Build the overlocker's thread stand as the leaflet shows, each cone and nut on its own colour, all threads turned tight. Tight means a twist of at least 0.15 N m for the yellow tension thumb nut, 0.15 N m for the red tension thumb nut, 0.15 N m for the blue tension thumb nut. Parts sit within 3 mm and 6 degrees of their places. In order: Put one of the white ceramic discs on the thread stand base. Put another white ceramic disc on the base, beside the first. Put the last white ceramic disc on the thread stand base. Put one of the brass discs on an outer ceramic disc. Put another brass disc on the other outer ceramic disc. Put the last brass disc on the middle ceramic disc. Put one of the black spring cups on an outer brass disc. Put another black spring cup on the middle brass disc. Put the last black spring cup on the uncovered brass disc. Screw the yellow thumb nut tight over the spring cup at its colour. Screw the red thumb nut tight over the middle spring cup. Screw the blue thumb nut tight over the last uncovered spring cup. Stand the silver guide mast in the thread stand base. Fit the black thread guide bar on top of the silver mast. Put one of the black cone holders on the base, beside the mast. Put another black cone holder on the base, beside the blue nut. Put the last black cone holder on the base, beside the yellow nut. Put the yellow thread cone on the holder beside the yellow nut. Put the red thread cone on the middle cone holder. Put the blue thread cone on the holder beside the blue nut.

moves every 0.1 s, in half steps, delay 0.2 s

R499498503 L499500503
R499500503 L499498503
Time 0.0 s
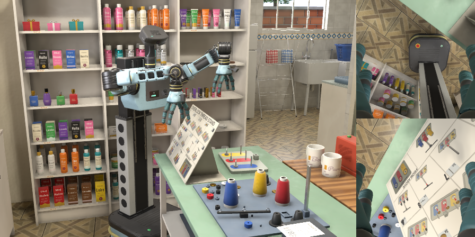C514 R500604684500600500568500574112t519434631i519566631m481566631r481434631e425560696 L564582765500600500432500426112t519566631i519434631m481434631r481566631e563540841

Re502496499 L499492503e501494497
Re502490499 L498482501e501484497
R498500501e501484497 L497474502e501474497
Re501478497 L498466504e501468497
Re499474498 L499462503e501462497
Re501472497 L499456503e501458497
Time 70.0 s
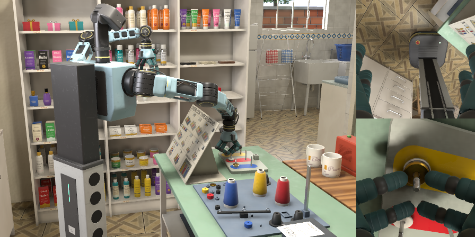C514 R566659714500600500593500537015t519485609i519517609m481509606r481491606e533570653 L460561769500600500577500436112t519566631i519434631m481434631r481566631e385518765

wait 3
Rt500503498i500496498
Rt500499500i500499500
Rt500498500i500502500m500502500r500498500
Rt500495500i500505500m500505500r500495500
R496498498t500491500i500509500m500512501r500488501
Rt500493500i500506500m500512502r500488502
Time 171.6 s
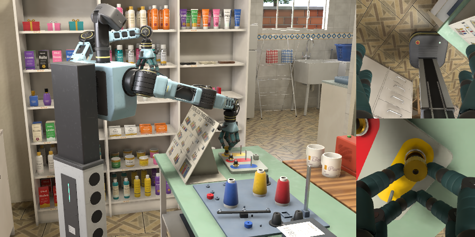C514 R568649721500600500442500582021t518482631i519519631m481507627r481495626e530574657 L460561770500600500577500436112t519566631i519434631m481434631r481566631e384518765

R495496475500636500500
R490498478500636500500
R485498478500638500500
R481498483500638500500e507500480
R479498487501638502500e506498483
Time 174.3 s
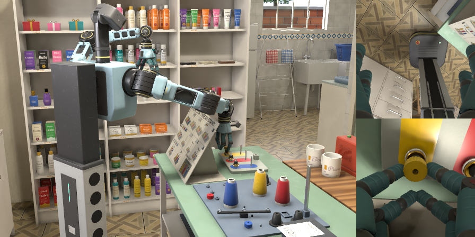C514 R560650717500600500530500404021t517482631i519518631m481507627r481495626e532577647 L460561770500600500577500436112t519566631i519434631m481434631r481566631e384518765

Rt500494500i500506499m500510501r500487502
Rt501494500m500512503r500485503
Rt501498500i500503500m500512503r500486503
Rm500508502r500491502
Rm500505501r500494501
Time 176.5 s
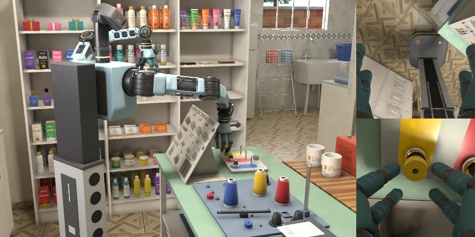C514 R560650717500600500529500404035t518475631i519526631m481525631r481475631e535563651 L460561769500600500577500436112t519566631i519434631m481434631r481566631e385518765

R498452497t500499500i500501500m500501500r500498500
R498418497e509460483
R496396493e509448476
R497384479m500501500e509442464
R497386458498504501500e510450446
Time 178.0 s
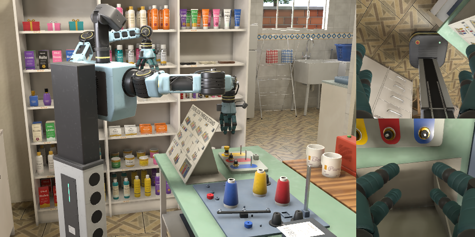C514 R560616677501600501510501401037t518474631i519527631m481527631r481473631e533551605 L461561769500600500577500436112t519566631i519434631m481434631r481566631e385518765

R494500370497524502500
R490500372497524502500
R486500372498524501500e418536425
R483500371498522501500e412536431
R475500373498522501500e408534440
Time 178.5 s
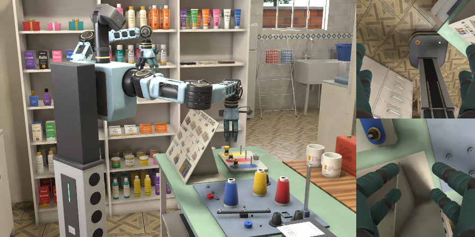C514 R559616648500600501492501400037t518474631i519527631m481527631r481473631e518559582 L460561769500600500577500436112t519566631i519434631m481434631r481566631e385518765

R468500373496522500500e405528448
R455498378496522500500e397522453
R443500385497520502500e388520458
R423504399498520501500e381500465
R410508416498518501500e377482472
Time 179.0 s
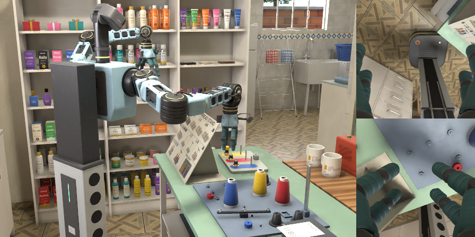C514 R554616623501600501476501403037t518474631i519527631m481527631r481473631e496566568 L461561769500600500577500436112t519566631i519434631m481434631r481566631e385518765

R418520439498514501500e394474480
R434532457498510501500e426438487
R448542470498508501500e467360496
R455556475499506503500e498334504
R464580477e525378511
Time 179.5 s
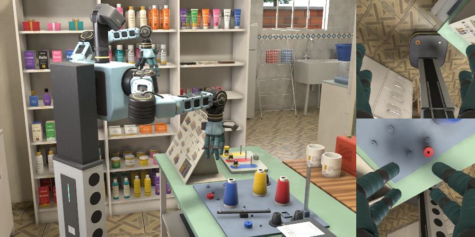C514 R536619603501600500463501407037t518474631i519527631m481527631r481473631e471563563 L460561769500600500577500436112t519566631i519434631m481434631r481566631e385518765

R474602483500504500500e548444511
R484616488
R490608494
R495584499
R497554499
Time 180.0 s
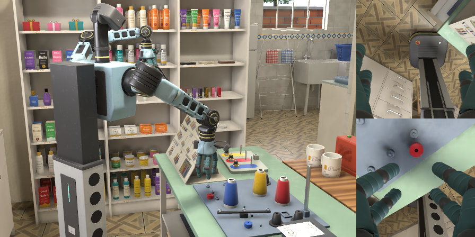C514 R529639598499600500459499409037t518474631i519527631m481527631r481473631e477541564 L460561770500600500577500436112t519566631i519434631m481434631r481566631e385518765

R497526499
hold
hold
hold
hold
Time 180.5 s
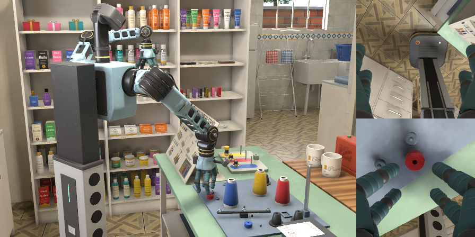C514 R529652598500600500459500409037t518474631i519527631m481527631r481473631e484544564 L461561769500600500577500436112t519566631i519434631m481434631r481566631e385518765

hold
hold
R497498502
hold
R498500501
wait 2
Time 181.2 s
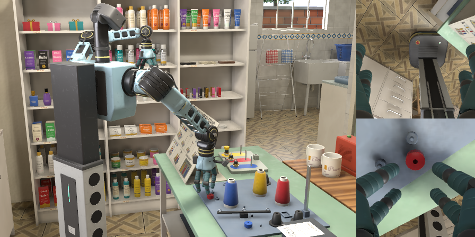C514 R529651598500600500459500409037t518474631i519527631m481527631r481473631e484544564 L460561769500600500577500436112t519566631i519434631m481434631r481566631e385518765

hold
R497510499
R496522500
R496528500
R497526499
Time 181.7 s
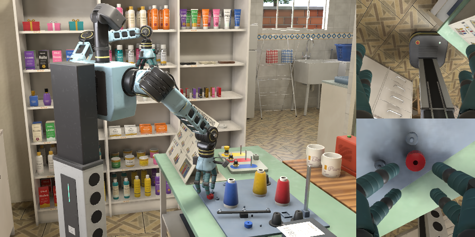C514 R529653598500600500459500409037t518474631i519527631m481527631r481473631e485545564 L460561769500600500577500436112t519566631i519434631m481434631r481566631e385518765

R497520499
R497516499e504512500
hold
hold
hold
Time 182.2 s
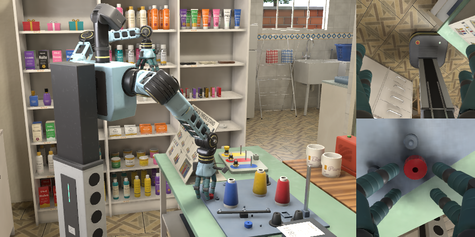C514 R529658598500600500459500409037t518474631i519527631m481527631r481473631e488547565 L461561769500600500577500436112t519566631i519434631m481434631r481566631e385518765

Rt500505500i500493500m500494500r500506500
Rt500501500i500497500m500498500r500503500
Rt500505499i500492498m500492498r500508498
Rt500504500i500494500m500495500r500505500
Ri500495500
Rt500499501i500501501m500497501r500503501
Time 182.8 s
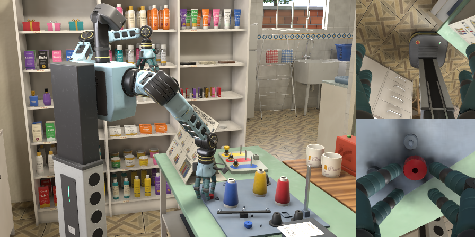C514 R529658598500600500459500409030t518477631i519522631m481523631r481477631e488548565 L461561769500600500577500436112t519566631i519434631m481434631r481566631e385518765

Rt501500500i500499499m500501500r500500501
Rt500504499i500493498m500496499r500505499
Rt500507498i500488497m500492497r500509497
Ri500490497
Rt500507498i500489497m500493498r500507497
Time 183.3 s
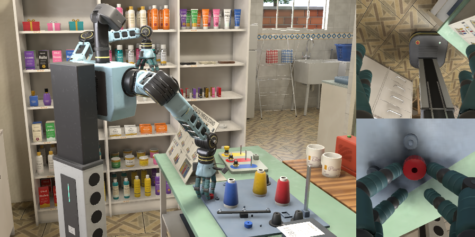C514 R529658598500600500459500409023t519479631i519519631m481518630r481483631e488548565 L460561769500600500577500436112t519566631i519434631m481434631r481566631e385518765

Rr500503499
hold
hold
R498486501500496500500
R503472505500490500500
R521454520500476500500
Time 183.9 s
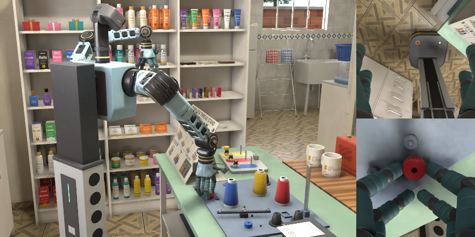C514 R529658598500600500459500409022t518480631i519518631m481509628r481491628e488548565 L460561769500600500577500436112t519566631i519434631m481434631r481566631e385518765

R540446537500460500500
R564452558500442500500
R578464571500428500500e566518522
R586476577500418500500
R587482579502414499500
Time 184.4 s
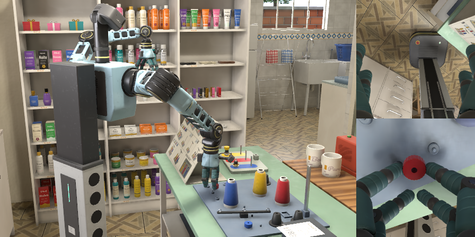C514 R536649604500600500481500402022t518480631i519518631m481509628r481491628e491546566 L460561769500600500577500436112t519566631i519434631m481434631r481566631e385518765

R581486580502414499500
R574488580502412499500
R567488579501412497500
R561488582501412497500
R552488586499412498500
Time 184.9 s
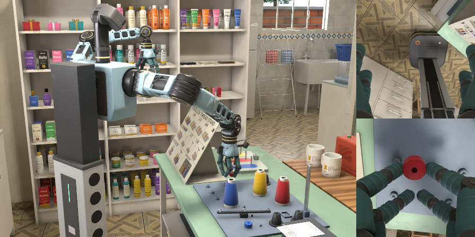C514 R555646622499600500547500412022t518480631i519518631m481509628r481491628e510551575 L461561769500600500577500436112t519566631i519434631m481434631r481566631e385518765

R545488590499412498500
R538488594502414499500
R530488596502414499500
R520488599502412499500
R513488603501412497500
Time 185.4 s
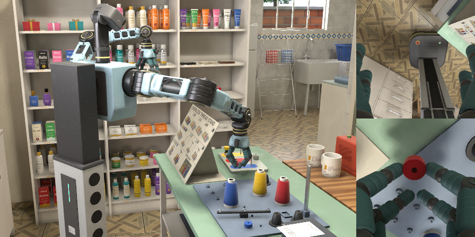C514 R568643642499600500593500462022t518480631i519518631m481509628r481491628e524556588 L461561769500600500577500436112t519566631i519434631m481434631r481566631e385518765

R505488608501412497500e541508578
R501488613502414499500
R496486618500414500500
R493490620500418500500
R491496621501424497500
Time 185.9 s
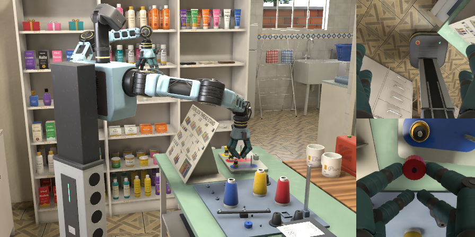C514 R572641664500600500597500524022t518480631i519518631m481509628r481491628e533559605 L461561769500600500577500436112t519566631i519434631m481434631r481566631e385518765

R491504612501434497500
R493514585502452499500
R495524551502470499500
R497520523
hold
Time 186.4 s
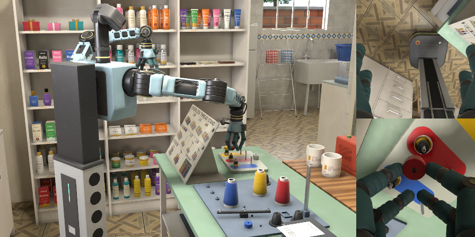C514 R571641692499600499564501577022t518480631i519518631m481509628r481491628e538562627 L461561770500600500577500436112t519566631i519434631m481434631r481566631e385518765

hold
hold
R497498499
hold
R497500499
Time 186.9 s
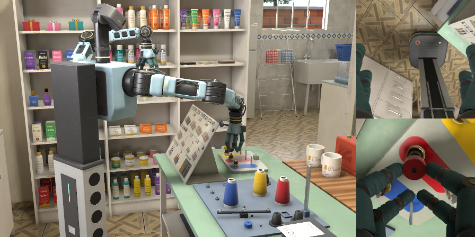C514 R571644695500600500559500581022t518480631i519518631m481509628r481491628e538564630 L460561769500600500577500436112t519566631i519434631m481434631r481566631e385518765

R500502500
R500504500
R499506498
R499508498
R497510499
R497510499
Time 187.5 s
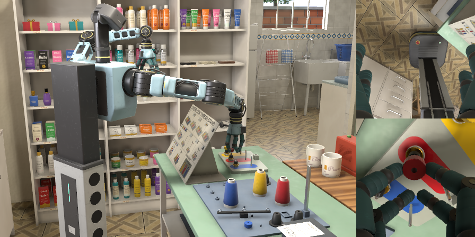C514 R571645695500600500559500581022t518480631i519518631m481509628r481491628e538564631 L460561769500600500577500436112t519566631i519434631m481434631r481566631e385518765

R497510499
R497510499
R497508499
hold
hold
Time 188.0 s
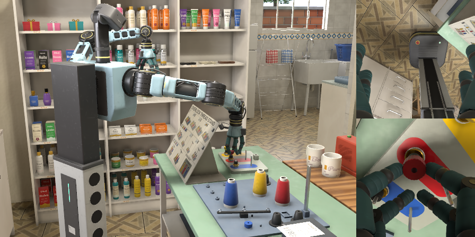C514 R571648695500600500559500581022t518480631i519518631m481509628r481491628e538565631 L460561769500600500577500436112t519566631i519434631m481434631r481566631e385518765

R495500496500522500500
R493500492500548500500
R487500489500580500500e501496495
R482500489500606500500e500494488
R479500491500620500500e500496488
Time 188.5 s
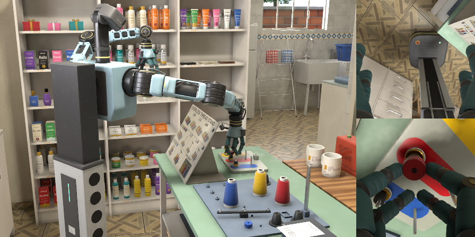C514 R571648694500600500569500573022t518480631i519518631m481509628r481491628e538566631 L460561769500600500577500436112t519566631i519434631m481434631r481566631e385518765

R477500492500624500500e500498488
R477500497500626500500e501502497
R476500502500626500500
R478502506500626500500
R480502509500626500500
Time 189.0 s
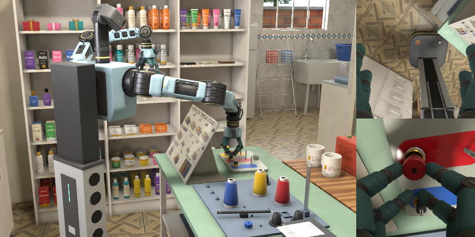C514 R567648693500600500600500491022t518480631i519518631m481509628r481491628e538564627 L460561769500600500577500436112t519566631i519434631m481434631r481566631e385518765

R482500513500626500500e501500513
R484500516500626500500e501498518
R488500519500626500500e500500521
R490500522501618502500e499514522
R487500526501584502500e489552509
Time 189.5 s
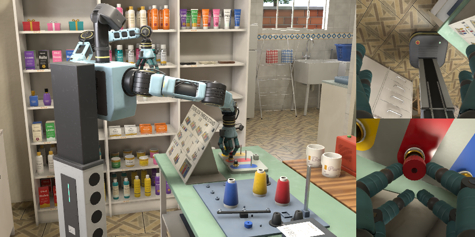C514 R563648695501600500546500411022t518480631i519518631m481509628r481491628e538565628 L460561769500600500577500436112t519566631i519434631m481434631r481566631e385518765

R492500518502550499500e476594498
R494496517502528499500t500504499i499487496e460622498
R503500501502524499500t500501500i499485495e446628503
R504502495500526500500i499484495e446608510
R504504491498524501500t500502499i500485495e455576514
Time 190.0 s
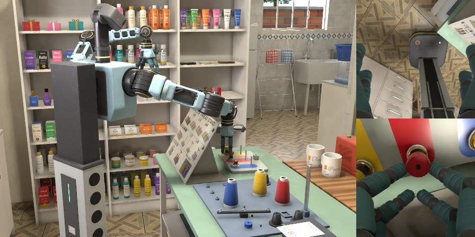C514 R561648699500600500486500401022t519484630i519522632m481509628r481491628e534578629 L461561769500600500577500436112t519566631i519434631m481434631r481566631e385518765

R501498502500500500500t500504499
hold
Rt500503499
R501498502
hold
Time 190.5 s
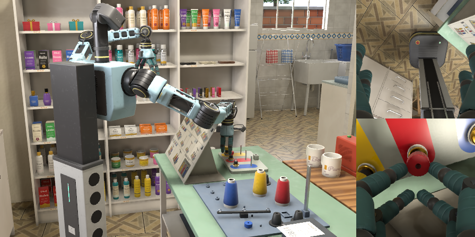C514 R562648699500600501480501402022t519484630i519522632m481509628r481491628e530586629 L460561769500600500577500436112t519566631i519434631m481434631r481566631e385518765

R500500500500500500500
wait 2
R500500500
Ri500488497
Rt500501500i500495499
Rt500499500i500501500m500501500r500499500
Rt500497500i500503500m500503500r500497500
Rt500495500i500504499m500505500r500495500
R500502500t500493501i500505499m500511502r500488502
Ri500502499m500512502r500488502
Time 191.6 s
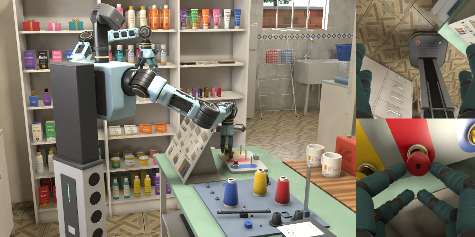C514 R562647699500600501480501402025t519482630i519524632m481510628r481490628e530586629 L460561769500600500577500436112t519566631i519434631m481434631r481566631e385518765

Ri500500499m500510502r500490502
Rt500498500m500507501r500494501
Rm500504501r500496501
R499502498500498500500
R500504493498480501500
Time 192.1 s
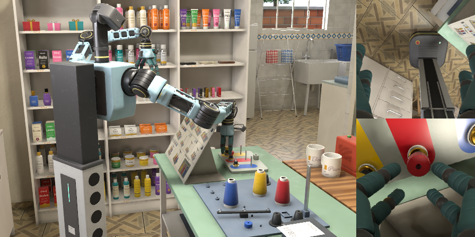C514 R562647699501600501480501402035t519475631i519526631m481523630r481477630e530586629 L460561769500600500577500436112t519566631i519434631m481434631r481566631e385518765

R504504486498456501500
R507504480498422501500
R508504474500392500500
R510504473500372500500
R512502477500364500500
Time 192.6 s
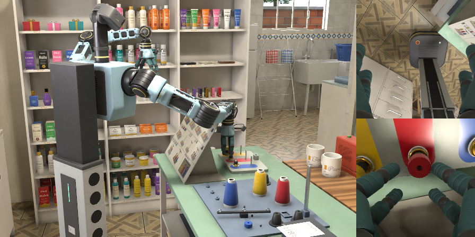C514 R562648699500600500497500400035t519475631i519526631m481525631r481475631e531585628 L460561770500600499577500436112t519566631i519434631m481434631r481566631e385518765

R514502480500364500500
R515500487500364500500e509482499
R517500490500364500500
R518500494500364500500
R519500501500366500500
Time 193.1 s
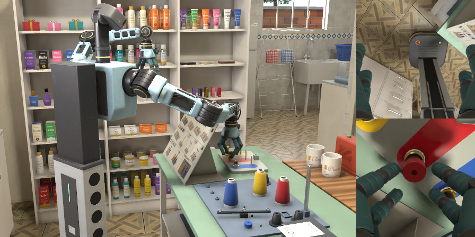C514 R565649694500600500589500454035t519474631i519526631m481525631r481475631e532582625 L461561769500600500577500436112t519566631i519434631m481434631r481566631e385518765

R519500505500366500500
R517500509500364500500
R514500513502364499500
R511500515502364499500e503492526
R508498518501364497500e504488528
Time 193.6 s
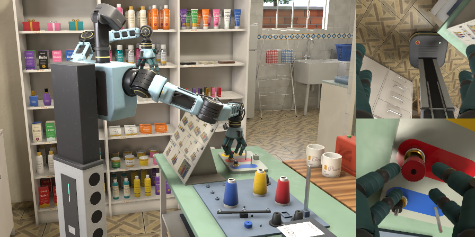C514 R570649694499600500583501556035t519474631i519526631m481525631r481475631e533580628 L461561769500600500577500436112t519566631i519434631m481434631r481566631e385518765

R502498520499364498500
R498498520499364498500
R493498520500364500500
R490498519500366500500
R487498517502366499500
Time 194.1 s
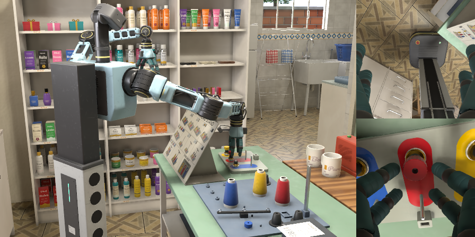C514 R572649698500600500490500599035t519474631i519526631m481525631r481475631e534579633 L460561769500600500577500436112t519566631i519434631m481434631r481566631e385518765

R482498513502366499500
R479498508500364500500
R476498507499366498500
R479500503500384500500e503492501
R484498500500408500500 L497498499
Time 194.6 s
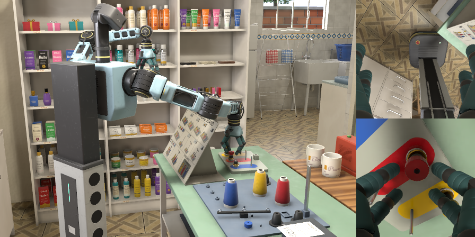C514 R570649702500600500412499548035t519474631i519526631m481525631r481475631e534578635 L460561769500600500577500436112t519566631i519434631m481434631r481566631e385518765

R489498497500444500500
R494498497500474500500
hold
hold
hold
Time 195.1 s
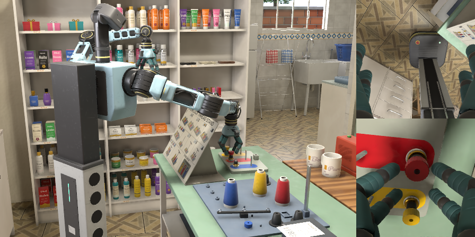C514 R566649702500600500403500476035t519474631i519526631m481525631r481475631e534577634 L460561769500600500577500436112t519566631i519434631m481434631r481566631e385518765

hold
R498498501e506476506
Re510462510
Re511454512
R497498499e509454511
Re508456518
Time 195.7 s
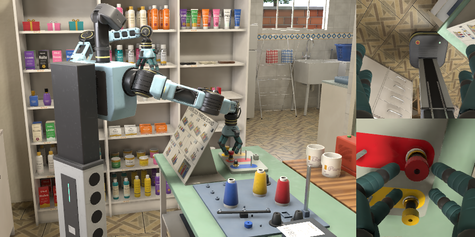C514 R566649702500600500403500475035t519474631i519526631m481525631r481475631e535574635 L460561769500600500577500436112t519566631i519434631m481434631r481566631e385518765

Re506456518
Re504456523
Re502464520
hold
R498498497
